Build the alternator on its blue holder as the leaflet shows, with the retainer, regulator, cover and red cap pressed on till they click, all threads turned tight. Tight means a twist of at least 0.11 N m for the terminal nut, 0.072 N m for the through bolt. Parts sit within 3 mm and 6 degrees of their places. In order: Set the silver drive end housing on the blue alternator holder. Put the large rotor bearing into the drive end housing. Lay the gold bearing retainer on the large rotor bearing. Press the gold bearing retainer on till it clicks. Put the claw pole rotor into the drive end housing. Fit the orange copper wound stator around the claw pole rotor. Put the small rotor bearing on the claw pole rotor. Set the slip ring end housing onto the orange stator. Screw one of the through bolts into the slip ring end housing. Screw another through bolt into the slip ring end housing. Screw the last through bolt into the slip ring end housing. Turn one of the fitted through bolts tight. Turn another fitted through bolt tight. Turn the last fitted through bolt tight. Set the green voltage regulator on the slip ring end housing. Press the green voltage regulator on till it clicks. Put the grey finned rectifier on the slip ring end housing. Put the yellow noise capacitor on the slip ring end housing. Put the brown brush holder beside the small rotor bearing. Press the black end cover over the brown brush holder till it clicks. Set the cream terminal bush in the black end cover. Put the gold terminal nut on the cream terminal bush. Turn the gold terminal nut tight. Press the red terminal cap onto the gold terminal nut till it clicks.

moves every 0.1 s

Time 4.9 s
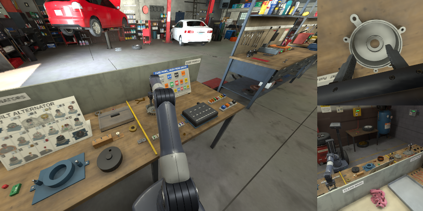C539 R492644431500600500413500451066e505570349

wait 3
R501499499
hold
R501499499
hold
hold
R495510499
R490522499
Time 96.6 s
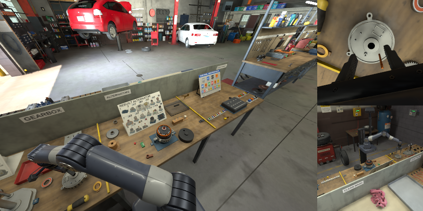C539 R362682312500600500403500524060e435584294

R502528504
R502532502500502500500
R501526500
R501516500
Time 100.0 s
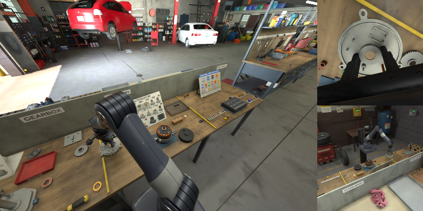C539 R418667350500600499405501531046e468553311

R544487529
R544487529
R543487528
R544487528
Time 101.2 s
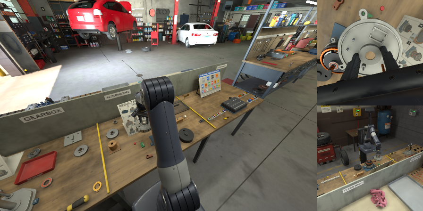C539 R474652387500600499405500530046e499546323

R535493522
R526498516
R516499510
R508498505
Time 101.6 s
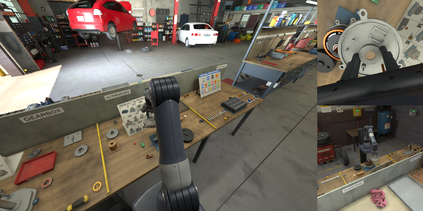C539 R486651395500600499405500530046e503547326

hold
hold
hold
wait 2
R500498498
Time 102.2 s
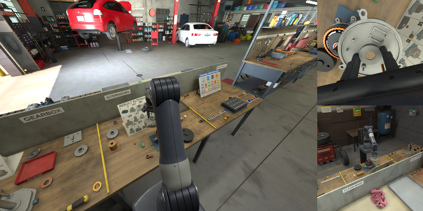C539 R487651396500600499405500530046e504547327

hold
R500498499
hold
hold
R514498493
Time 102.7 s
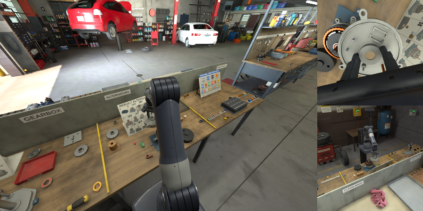C539 R486651395500600499405500530046e504547327

R528499487
R539499482
R542499481499501500500
R538500483
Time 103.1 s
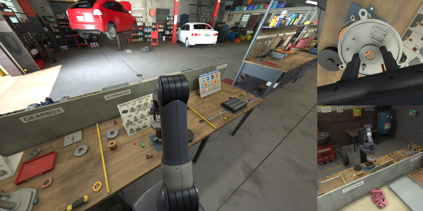C539 R501652389500600499405500531046e510543322

R529501487
R517500492
R508498496
R503498498
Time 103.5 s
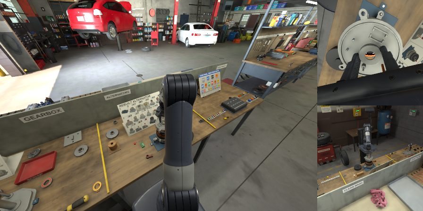C539 R509653385500600498405500531046e514542320

hold
hold
hold
R500506500500500501500
R500515500
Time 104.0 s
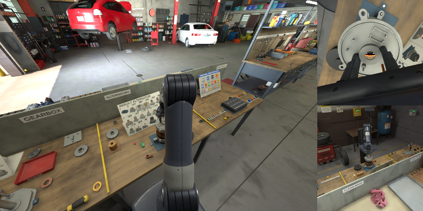C539 R510654385499600498405500531046e514542321

R501521499
R501522499
R501520499
R500515499
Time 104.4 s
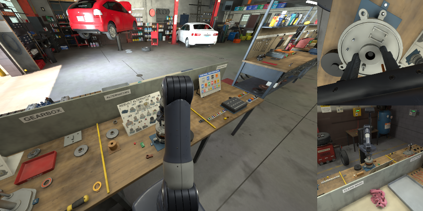C539 R510664385499600498405500531046e514546326

R500508499
R500502499
R500499499
hold
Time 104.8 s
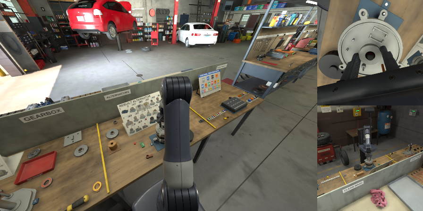C539 R510667385499600498405500531046e514547328

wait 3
R501498499
R501500499
R501502499
R500504500500499500500
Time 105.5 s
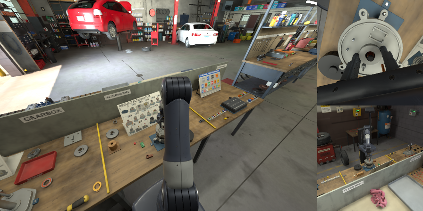C539 R510668385499600498405500531046e514548328

R500504500
R500504499
R500503499
R500503499
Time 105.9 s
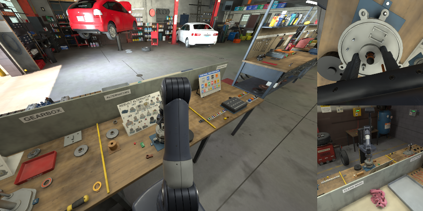C539 R510671385499600498405500530046e513549330

R500502499
hold
hold
R500500499500500500510
R500500499500500500509
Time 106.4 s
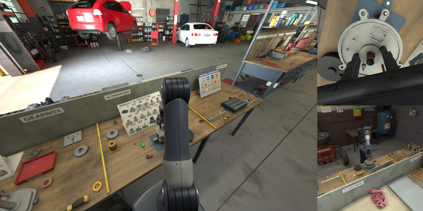C539 R510671385500600498405500530047e513549330

hold
hold
hold
hold
R500489499
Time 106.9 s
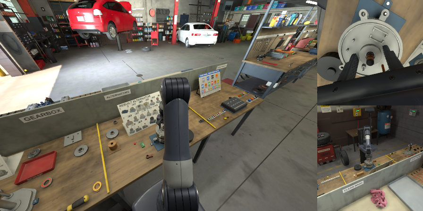C539 R510671385499600498405500530055e513549330

R500476499
R501464499
R501460499
R500464499
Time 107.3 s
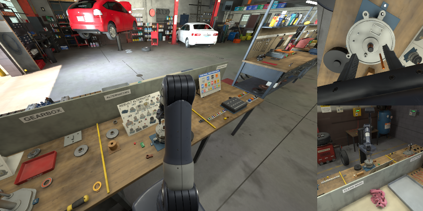C539 R510656385499600498405500530055e514544323

R500472499
R500484499
hold
hold
hold
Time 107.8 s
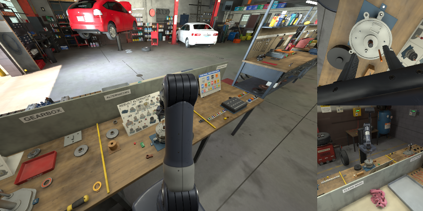C539 R510650385499600498405500530055e514541318

hold
hold
B500498500
B500490500
B500479499
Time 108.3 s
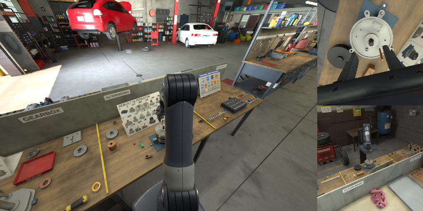C539 R510650385500600498405500530055e514541318

R503500501 B500468499
B500459499
B500451499
B499444499
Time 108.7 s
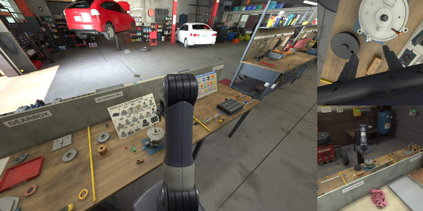C539 R510650385500600498405500530055e512541317

B499439498
B499435498
B500433498
B500434498
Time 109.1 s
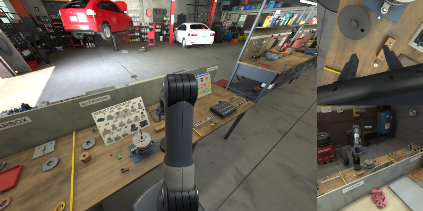C539 R510650385499600498405500530055e511541317

B500435498
B499440499
B499445499
B500453499
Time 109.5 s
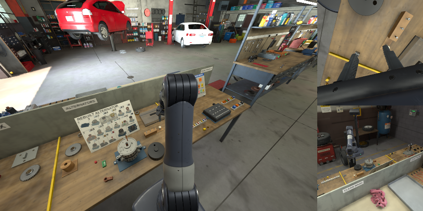C539 R509650385499600498405500530055e511541317

B500462499
B500471499
B500482499
B500493500
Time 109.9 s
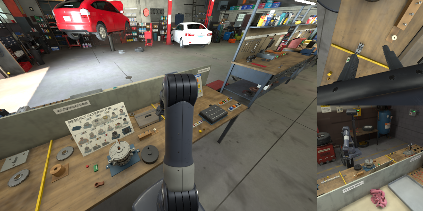C539 R509650385499600498405500530055e513541318

hold
hold
hold
hold
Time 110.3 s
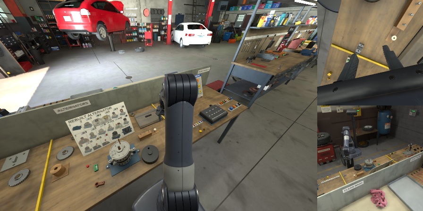C539 R510650385499600498405500530055e514541319

R489508500500500500468
R476516500
R466523500500501500500
R461526500
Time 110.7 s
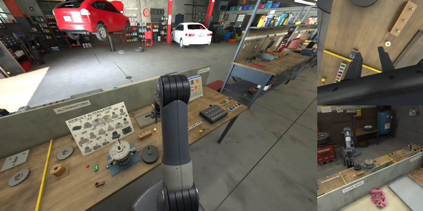C539 R499658386500600498405500531031e510544322

R459528500501501500500
R460527500501501500500
R460527500
R460527501501501501500
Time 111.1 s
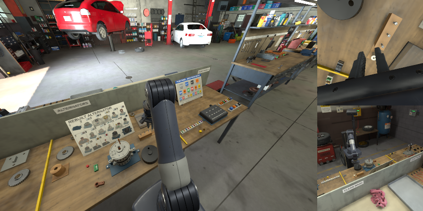C539 R481670386500600498405501532023e500550329

R460527500
R461526500501501500500
R468522500
R476517500500501500500
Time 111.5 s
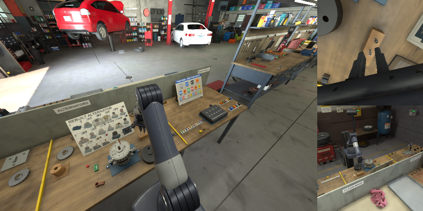C539 R466681386501600499406501534023e490559335

R486510500
R493504499
hold
R500500499
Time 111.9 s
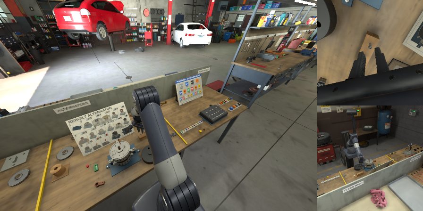C539 R462683387501600499406501534023e487561336

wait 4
R501499500
hold
hold
hold
R500508497
R499515496
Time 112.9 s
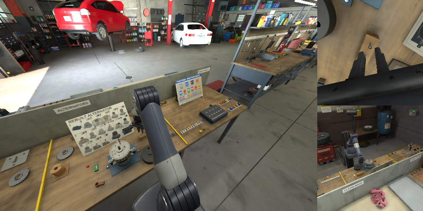C539 R462685386500600499406501534023e486562337

R499516497500500501500
R500512498
R501507499
hold
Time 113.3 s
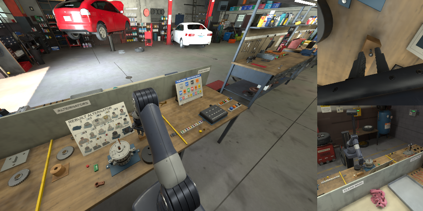C539 R462690385500600499406500534023e485565339

hold
R500499499500500500477
hold
R501499499
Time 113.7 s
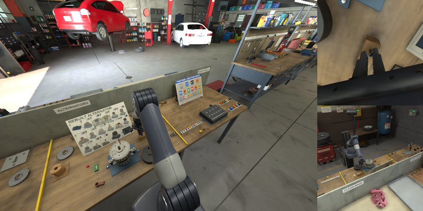C539 R462690386500600499406500534009e485565339

hold
hold
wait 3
R501494500
R501487500
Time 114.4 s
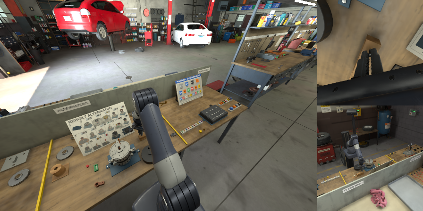C539 R462689386500600499406500534008e485565338

R501478499
R501471499
R501469499
R501473499
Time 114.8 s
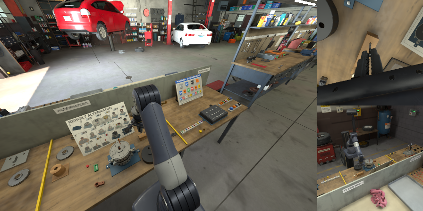C539 R462678386500600499406500534008e488558334

R501483499
hold
hold
hold
hold
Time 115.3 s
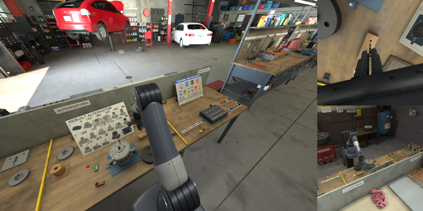C539 R462674386500600499406500534008e489556332

R495489490
R489478480
R484470472500501500500
R482467468500502500500
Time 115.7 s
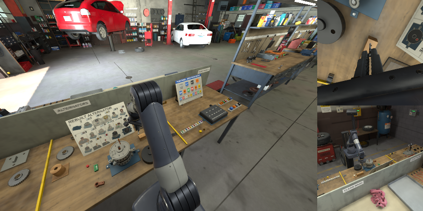C539 R458666379500600499406500535008e488550325

R480465466500502500500
R481466466
R479471464499502500500
R477477461
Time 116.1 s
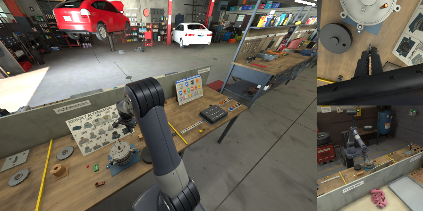C539 R448652364500600500407500537008e489542311

R475484458499502500500
R475489458500502501500
R474494456500502501500
R474498457499502500500
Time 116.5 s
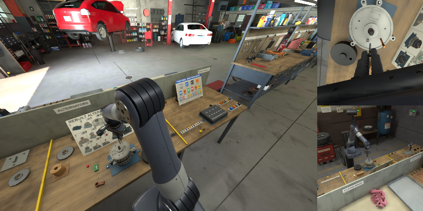C539 R437647345500600500408500540008e487538300

R474504457499502500500
R476509460
R482514469500501501500
R489517480
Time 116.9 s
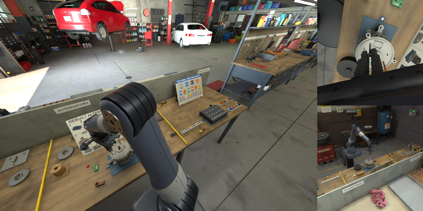C539 R426651329500600500409500542008e482538295

R495513490
R498506496
R500502498
hold
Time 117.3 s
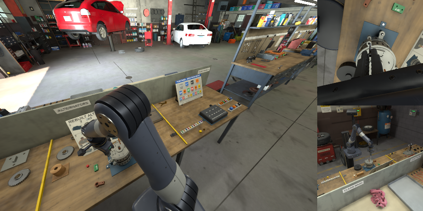C539 R424655326500600499409500542008e479540295

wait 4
R501499501
hold
hold
hold
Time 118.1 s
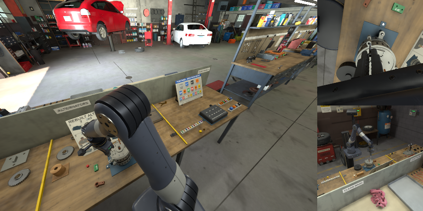C539 R424655326500600499409500542008e479540295

R502501500
R504503500
R504504500
R503504500
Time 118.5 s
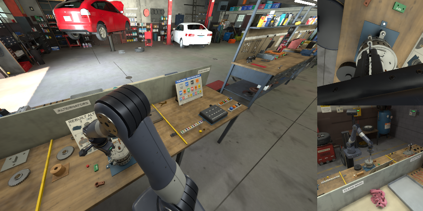C539 R425656326500600499409500542008e479540295

R502505500
R501505500
R501505500
R501505500
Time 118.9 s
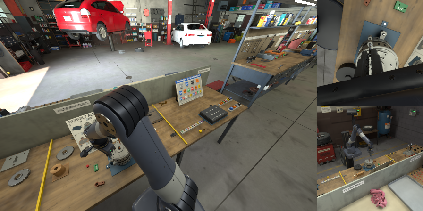C539 R426659326500600499409500542008e478541296

R501505500
R501505500
R501505499
R501505499
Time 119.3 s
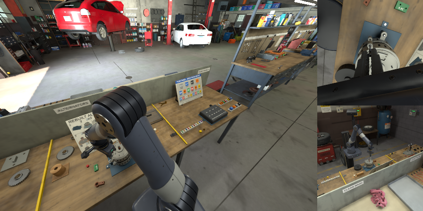C539 R426661326500600499409500542008e477542297

R501505500
R501505500
R502505500
R502505500
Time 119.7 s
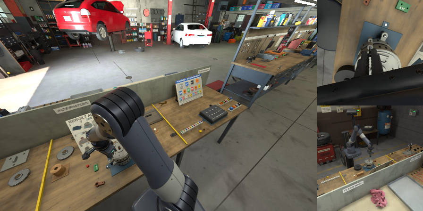C539 R426664326500600499409500542008e475542298

R501505500
R501505500
R501505500
R501505500
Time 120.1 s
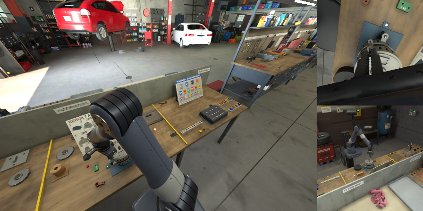C539 R426666326500600499409500542008e474543298

R501505500
R501505500
R501505500
R501505500
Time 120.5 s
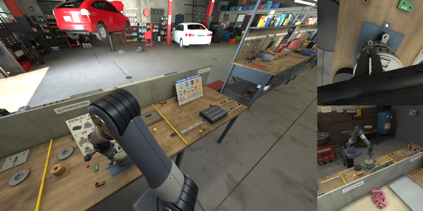C539 R426669326500600499409500542008e472545299

R501505500
R501505500
R501505500
R501504500
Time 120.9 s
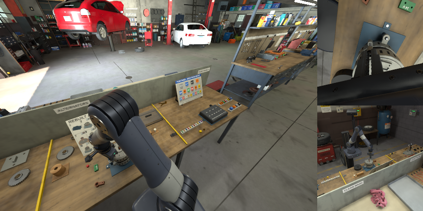C539 R426671326500600499409500542008e471546300

R501503500
R501499500
hold
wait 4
R499499502499500499510
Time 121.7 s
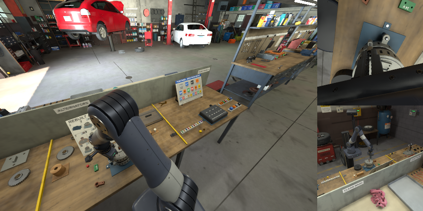C539 R426671326500600499409500542008e471546300

R496499503499500498504
R493499496
R492499488
R498499487
